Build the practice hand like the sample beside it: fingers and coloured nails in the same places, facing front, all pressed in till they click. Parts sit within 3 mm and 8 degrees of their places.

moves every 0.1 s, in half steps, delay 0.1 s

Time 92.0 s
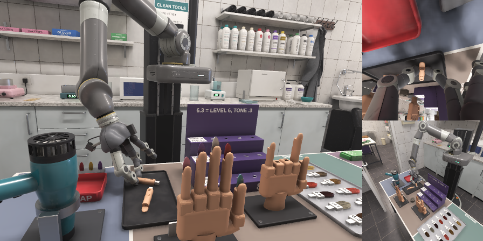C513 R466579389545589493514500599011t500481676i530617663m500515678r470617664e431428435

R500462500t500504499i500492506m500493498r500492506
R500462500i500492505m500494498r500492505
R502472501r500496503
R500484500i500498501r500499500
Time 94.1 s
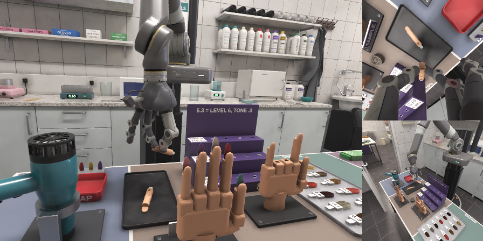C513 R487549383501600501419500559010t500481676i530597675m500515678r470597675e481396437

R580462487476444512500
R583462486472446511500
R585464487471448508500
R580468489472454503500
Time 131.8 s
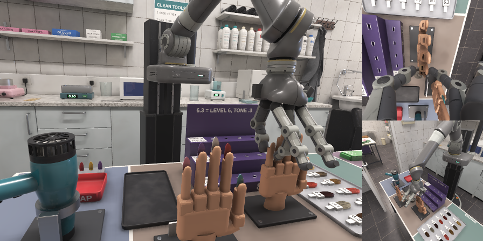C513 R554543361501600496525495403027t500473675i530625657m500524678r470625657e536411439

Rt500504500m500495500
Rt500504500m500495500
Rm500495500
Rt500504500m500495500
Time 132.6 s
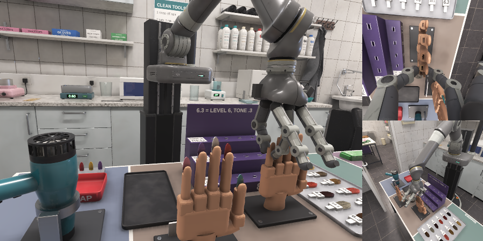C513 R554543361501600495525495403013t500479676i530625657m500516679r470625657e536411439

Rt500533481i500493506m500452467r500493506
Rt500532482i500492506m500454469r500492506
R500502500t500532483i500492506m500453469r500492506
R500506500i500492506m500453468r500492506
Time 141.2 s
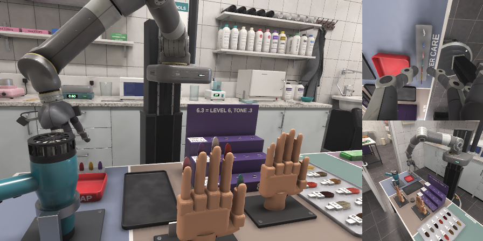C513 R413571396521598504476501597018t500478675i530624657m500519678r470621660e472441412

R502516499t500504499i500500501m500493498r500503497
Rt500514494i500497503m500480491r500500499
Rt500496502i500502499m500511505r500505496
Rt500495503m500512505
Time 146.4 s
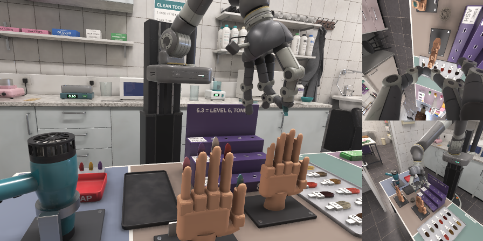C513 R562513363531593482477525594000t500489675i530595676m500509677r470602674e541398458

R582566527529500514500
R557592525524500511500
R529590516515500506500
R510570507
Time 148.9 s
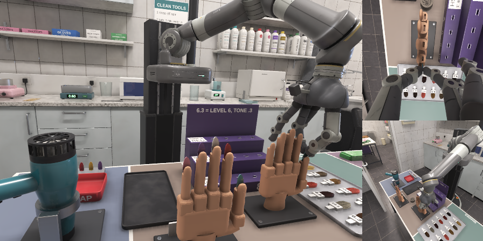C513 R582544370491600496475501597000t500489675i530595676m500509677r470602674e567431458

R492500498506500479500
R487500496508500471500
R487500496506500471500
R488500497506500473500
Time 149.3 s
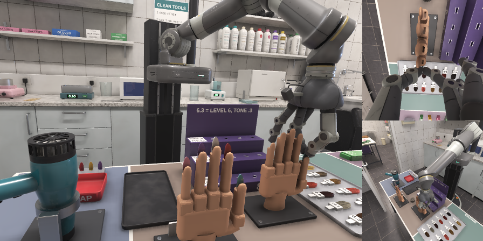C513 R581544369508600501475501597000t500489675i530595676m500509677r470602674e560424452

R490502497505500481500
R492502498503500488500
R496502499502500494500
hold
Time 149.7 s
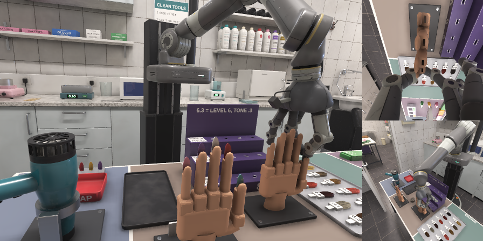C513 R579544369520598503476502597000t500489675i530595676m500509677r470602674e555421448

hold
Rt500513493m500480490r500505497
Rt500505498m500493497r500502499
Rt500499500m500501500r500501500
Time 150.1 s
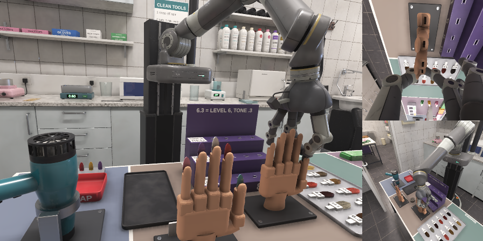C513 R579544369521598504475502597000t500489675i530595676m500509677r470603673e554421448

Rt500498500m500502500
Rt500497500m500503500
Rt500496500m500503500r500499501
Rt500493500i500513493m500506500r500511493
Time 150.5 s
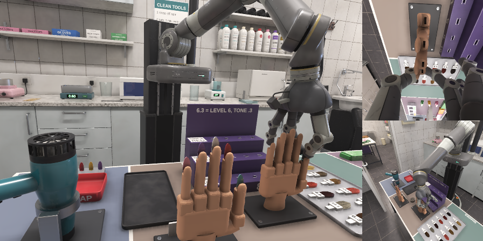C513 R579544369521598504475502597003t500486676i530595676m500513678r470603674e555421448

Ri500520489r500512492
Rr500517488
Ri500517488
Ri500511492r500505496
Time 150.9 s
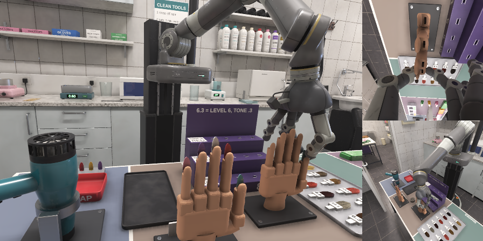C513 R579544369521598504475502597014t500480676i530615665m500517678r470617663e555421448

R500496500i500509493r500505496
R500490500i500505496r500505496
R498482499
R499476496i500502499r500505496
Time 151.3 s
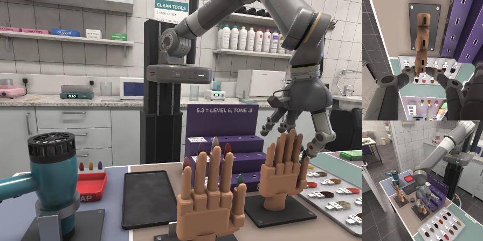C513 R579542369521598503475502597014t500480676i530624658m500518678r470622660e554420448

R504482485
R509494476
R506506479
R503512490r500502498
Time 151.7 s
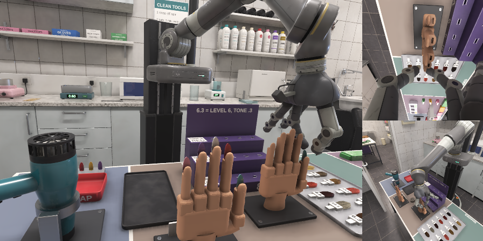C513 R580541365520598504475501597014t500480676i530625657m500517678r470623659e554422446

R499514498
R500516500
R500516500m500503501
R500514500m500504502
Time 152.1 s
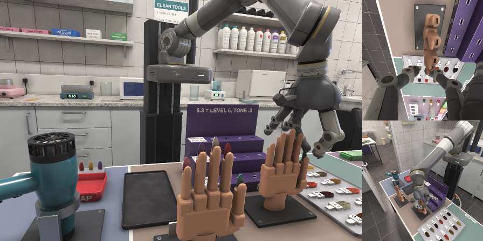C513 R580542365521598504476502597010t500480676i530625657m500513676r470623659e554424445

Rm500507503
R499508502m500508504
Rm500510505
Rm500510505
Rm500511505
R499500504m500512505
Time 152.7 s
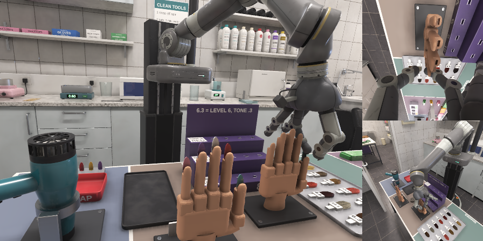C513 R580543364521598504476502597010t500480676i530625657m500513677r470623659e554424445

R499486504m500513504
R499450504499500498500m500513504
R493416504497500495500m500511503
R464402502489500487500m500499499
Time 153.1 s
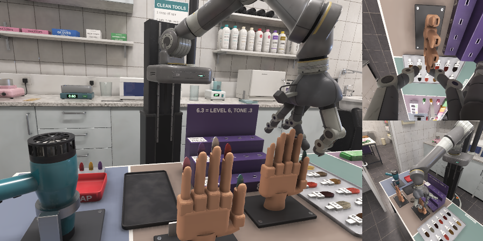C513 R580535364522598503476503597021t500480676i530625657m500525681r470623659e552417448

R435414502483498479500m500493497
R405444506479498478500
R385478511481498480500m500495498
R380500514482498484500
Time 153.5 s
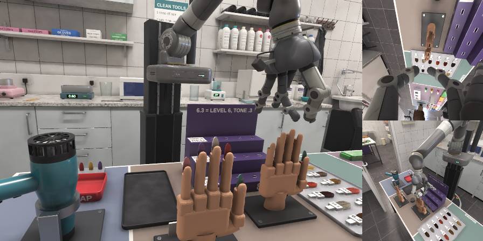C513 R564520365536593490476519595016t500480676i530625657m500520678r470623659e535397453

R382510514482500489500e433462496
R383516517485500494500
R383522517487498496500
R381524516488498499500
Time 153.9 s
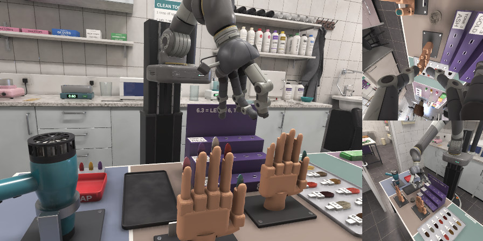C513 R538522369543588478478534592015t500480676i530625657m500519678r470623659e521391451

R379526516492500500500
R381528518493500502500
R382530521495500505500
R380530520496500505500
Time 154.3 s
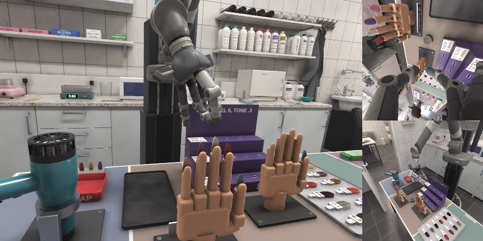C513 R511528372543586472477540589015t500480676i530625657m500519678r470623659e509391445

R378532520498500506500
R378534520500500506500
R380532520502500507500
R380532520504502507500
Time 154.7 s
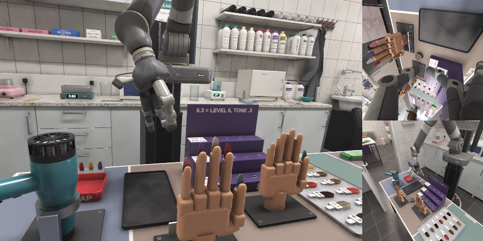C513 R484535377539587471476540588015t500480676i530625657m500519678r470623659e497396437

R378534520506502508500
R379536522510502507500
R379536522512502508500
R379536522512502508500
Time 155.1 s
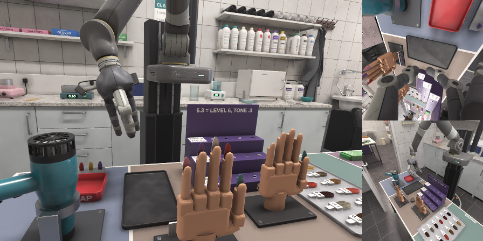C513 R457543382535591476475533591015t500480676i530625657m500519678r470623659e486405429

R381536523515502504500
R381538523518502503500
R381540523518500501500
R385542524522500496500
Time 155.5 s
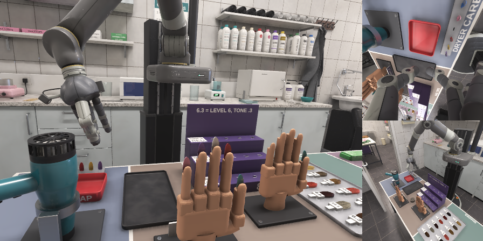C513 R430551387532594488475521594015t500480676i530625657m500519678r470623659e471419421

R392544523525500493500
R411548523523500492500
R434548519521500491500
R466536511512500493500
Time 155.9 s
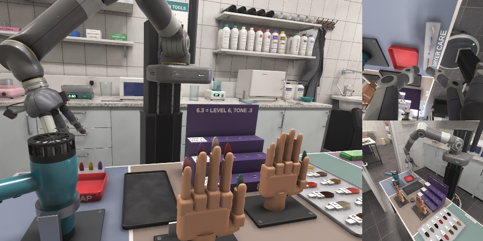C513 R409561393538592505475505597015t500480676i530625657m500519678r470623659e454439417

R489522503
R500508500500502500500
hold
R500498500499500502500
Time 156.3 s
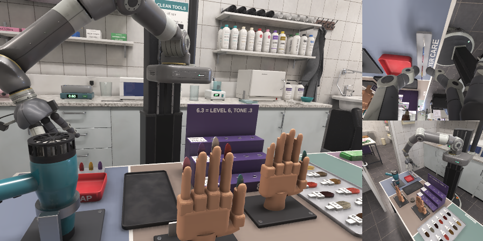C513 R406566394541591509476502597015t500480676i530625657m500519678r470623659e451443417

hold
hold
R500514500
R498528499
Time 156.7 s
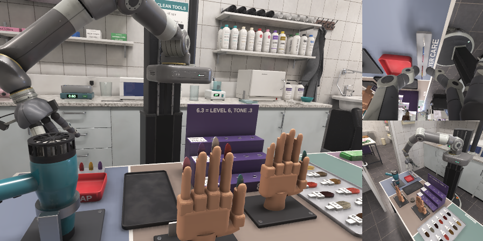C513 R406566394540591508476502597015t500480676i530625657m500519678r470623659e451444417

R498534499
R500534500
R500526500
R500514500
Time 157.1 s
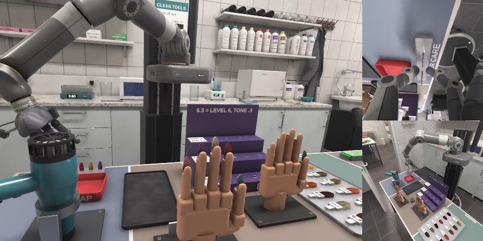C513 R406573394540591509476502597015t500480676i530625657m500519678r470623659e449449417

R500506500
hold
hold
hold
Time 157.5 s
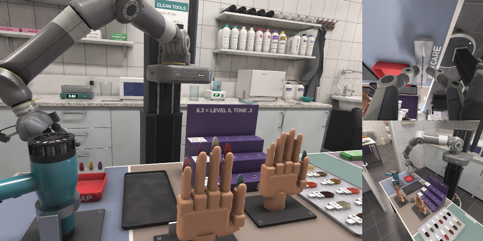C513 R405574394540591508476502597015t500480676i530625657m500519678r470623659e449450417

Rt500504500m500495500r500502498
hold
Rt500504500
Rt500504500m500495500
Rt500504500m500495500
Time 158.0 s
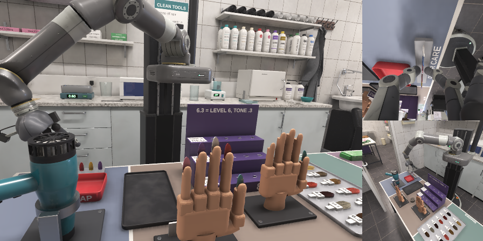C513 R405574394540591508476502597006t500484676i530625657m500513678r470622660e449449417

Rt500504500m500495500
Rt500504500m500495500
Rt500499500m500499500
Rt500506497i500497502m500489495r500501499
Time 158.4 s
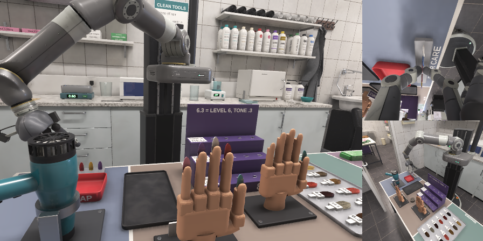C513 R405574394540591508476502597000t500487676i530625657m500510679r470622660e449449417

Rt500513494i500494506m500479489r500497502
Rt500518491i500493506m500473484r500494505
Ri500492506m500474486r500492506
R500496500t500517492i500492506m500474486r500494504
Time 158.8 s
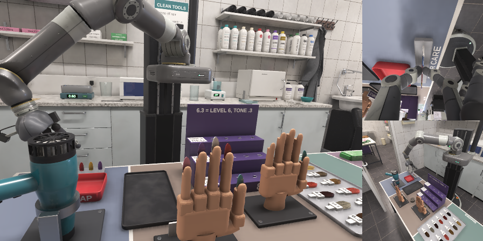C513 R405574394540591508476502597000t500488675i530618663m500508677r470614666e449449417

R500492500i500492506r500495503
R500480500i500492505r500499501
R500468500i500492505
R500464500i500492505r500503498
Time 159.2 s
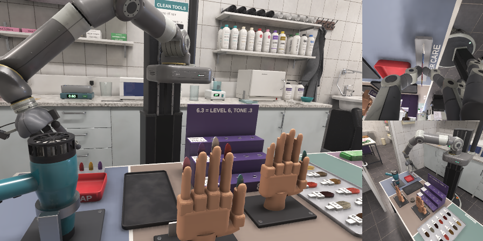C513 R405570393540591508476502597000t500488675i530607670m500508677r470606672e450446417

R502468501i500492505
R502480501i500492504
R500492500
hold
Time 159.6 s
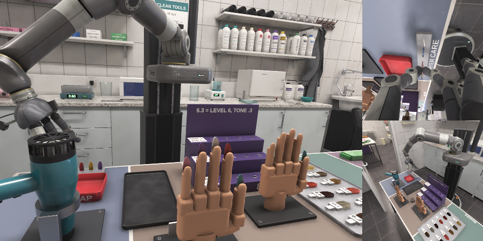C513 R405566394540591508476502597000t500488675i530598675m500508677r470605672e451443417

Ri500496501
hold
R502496499
R507490498498498501500
R524482488493498504500
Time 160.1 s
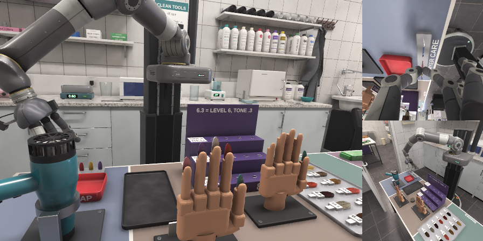C513 R406565393540591508476502597000t500488675i530594676m500508677r470605672e452442417

R550474477483500510500
R574466465473500513500
R592464462467500514500
R600466462466500511500e575416521
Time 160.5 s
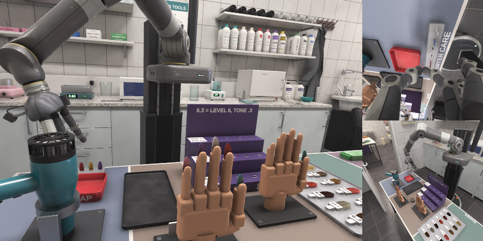C513 R418559387533594493475516595000t500488675i530594676m500508677r470605672e466425419

R602468462467500507500e563426526
R606468463468498501500e550434531
R607468466471498498500e539442532
R609468466474498497500
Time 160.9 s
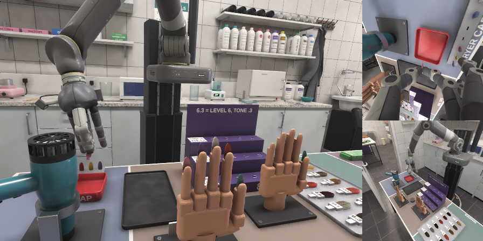C513 R441552378529591470473538589000t500488675i530594676m500508677r470605672e478410425

R609468466477498493500
R611468469482496491500
R612468471489496488500
R615468474494496486500
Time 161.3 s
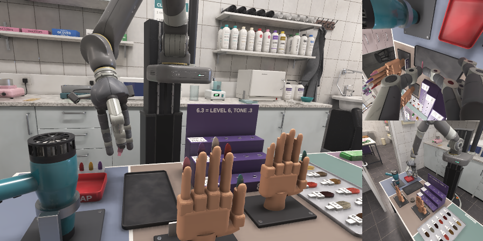C513 R463546372533585458473551582000t500488675i530594676m500508677r470605672e484403430

R617468475497496487500
R615468476504496487500
R614470480510496488500
R609472483515496490500
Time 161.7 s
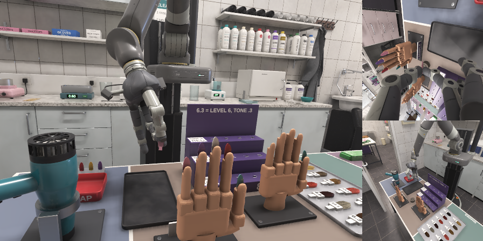C513 R492538365543580458476554581000t500488675i530594676m500508677r470605672e496398435

R608474485519496491500
R606474486521498493500
R601476489523498498500
R598478492527498499500
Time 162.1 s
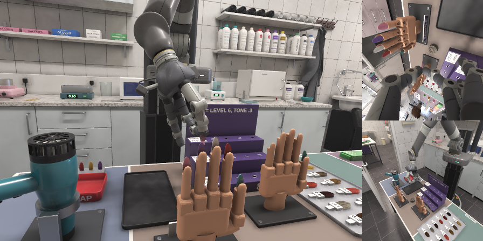C513 R516532362548583471478543587000t500488675i530594676m500508677r470605672e507396439

R597482494529500502500
R599484495532500505500
R605484496533500507500
R596488500531500509500
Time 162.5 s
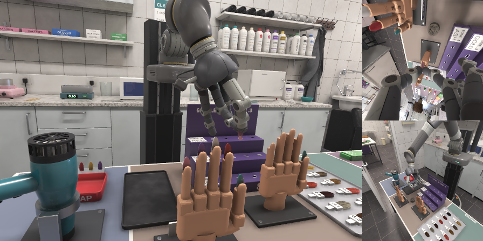C513 R538528362546589492476521595000t500488675i530594676m500508677r470605672e521401439

R578492503526500510500
R549498503517500507500
R522506502508500502500
R504508501
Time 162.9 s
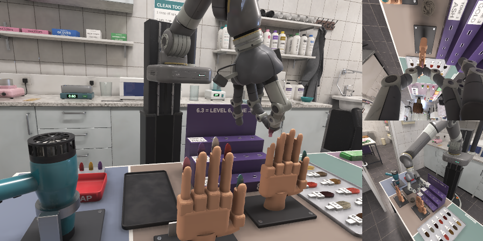C513 R552527363540591507475503597000t500488675i530594676m500508677r470605672e529407438

hold
hold
hold
R498502499500500494500
